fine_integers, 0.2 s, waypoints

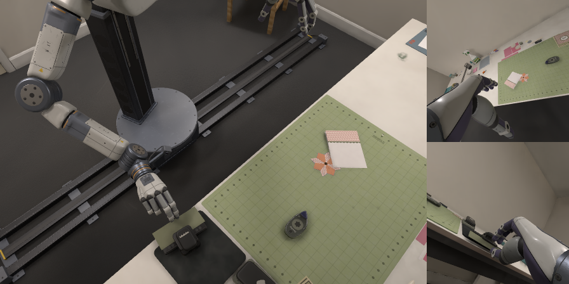R 520 -580 28, 73 -43 -53, 46 -27 85, 14, tips 15 32 125, 23 61 125, 7 62 125, -10 40 66, -22 39 59. L 615 -113 378, 0 0 -100, -100 0 0, 96, tips 15 12 123, 21 -106 124, 4 -106 125, -13 -107 122, -28 -104 102. Base. Camera 760 -790 846, -25 49 -83, 89 45 0
51964,-58001,2769,19030,10931,6057,1424,1508,3215,12453,2332,6121,12521,650,6157,12515,-954,4009,6604,-2167,3946,5922,61461,-11327,37790,-22223,22202,7,9600,1509,1198,12309,2108,-10568,12423,400,-10622,12529,-1252,-10687,12155,-2814,-10439,10221,0,0,0

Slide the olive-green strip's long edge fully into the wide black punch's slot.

52591,-58356,2769,19033,10931,6062,1405,1537,3167,12453,2328,6114,12522,648,6183,12517,-958,4049,6576,-2128,3942,5865,61467,-11332,37785,-22224,22203,7,9600,1509,1198,12309,2108,-10568,12423,400,-10622,12529,-1252,-10687,12155,-2814,-10439,10221,7,18,-3
